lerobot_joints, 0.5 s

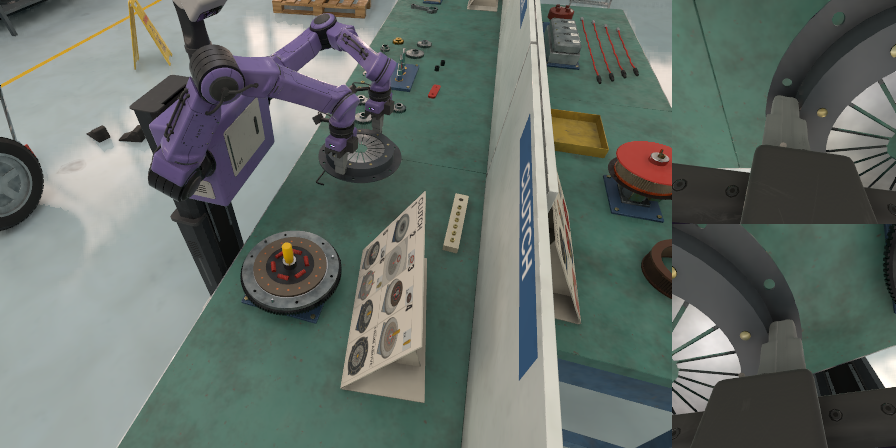R joints 153 -9 45 99 4 -70 85, 403 43 202, -2 -4 -100, -23 -97 4, 0. L joints 127 61 62 113 -38 -109 69, 458 266 203, 0 2 -100, -23 -97 -2, 0. Torso joints 760. Base. Camera 688 -821 927, -23 65 -73, 95 31 -2
{"right_j1.pos": 153.4, "right_j2.pos": -8.8, "right_j3.pos": 44.7, "right_j4.pos": 98.6, "right_j5.pos": 3.5, "right_j6.pos": -69.6, "right_j7.pos": 85.0, "right_grip.pos": 0, "left_j1.pos": 127.3, "left_j2.pos": 61.0, "left_j3.pos": 62.0, "left_j4.pos": 113.2, "left_j5.pos": -38.1, "left_j6.pos": -108.8, "left_j7.pos": 69.5, "left_grip.pos": 0, "t1.pos": 760.0, "forward.pos": 0.0, "left.pos": 0.0, "turn_left.pos": 0.0}

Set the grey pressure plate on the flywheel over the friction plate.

{"right_j1.pos": 154.3, "right_j2.pos": -7.6, "right_j3.pos": 45.5, "right_j4.pos": 99.1, "right_j5.pos": 3.5, "right_j6.pos": -67.8, "right_j7.pos": 84.6, "right_grip.pos": 0, "left_j1.pos": 127.9, "left_j2.pos": 61.2, "left_j3.pos": 62.9, "left_j4.pos": 113.7, "left_j5.pos": -36.4, "left_j6.pos": -108.0, "left_j7.pos": 69.5, "left_grip.pos": 0, "t1.pos": 761.0, "forward.pos": -2.1, "left.pos": 0.3, "turn_left.pos": -16.9}
